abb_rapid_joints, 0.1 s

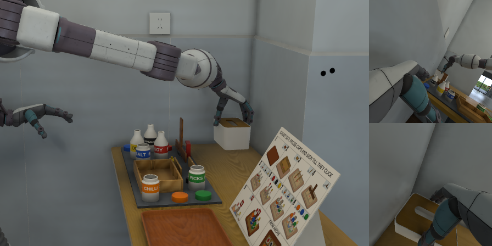R joints 88 24 -85 50 45 -58 74, 991 -233 125, 5 9 -99, 84 -54 0, 110, tips 21 -7 154, 34 124 155, 9 123 155. L joints -27 29 -4 134 80 -11 -1, 373 115 140, 35 -85 -38, -92 -25 -29, 119, tips 21 14 152, 30 -130 154, 6 -130 154. Torso joints 531. Base. Camera -662 -1642 672, 68 69 -25, 72 -69 2
T_ROB_R: MoveAbsJ [88.5,23.7,-85.4,50.2,45.5,-58.5,74.4], vmax, fine, tool0;
T_ROB_R: g_MoveTo 110.0;
T_ROB_R: Set_thumb [21.4,-6.8,153.5];
T_ROB_R: Set_index [33.8,123.7,155.0];
T_ROB_R: Set_middle [8.6,123.4,154.7];
T_ROB_L: MoveAbsJ [-26.9,29.4,-4.1,134.1,80.5,-10.8,-0.6], vmax, fine, tool0;
T_ROB_L: g_MoveTo 119.0;
T_ROB_L: Set_thumb [21.4,13.6,151.9];
T_ROB_L: Set_index [29.9,-129.7,153.6];
T_ROB_L: Set_middle [5.8,-130.2,154.5];
Set_torso [531.1];
Set_base [0.0,0.0,0.0];

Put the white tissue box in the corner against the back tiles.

T_ROB_R: MoveAbsJ [88.1,19.4,-84.7,42.5,46.1,-56.0,71.6], vmax, fine, tool0;
T_ROB_R: g_MoveTo 95.0;
T_ROB_R: Set_thumb [21.9,8.5,156.1];
T_ROB_R: Set_index [33.4,116.4,156.7];
T_ROB_R: Set_middle [8.6,114.7,155.2];
T_ROB_L: MoveAbsJ [-26.9,29.5,-4.1,134.1,80.7,-10.7,-0.7], vmax, fine, tool0;
T_ROB_L: Set_index [29.9,-129.6,153.6];
T_ROB_L: Set_middle [5.8,-130.1,154.5];
Set_base [-0.1,-0.2,0.0];
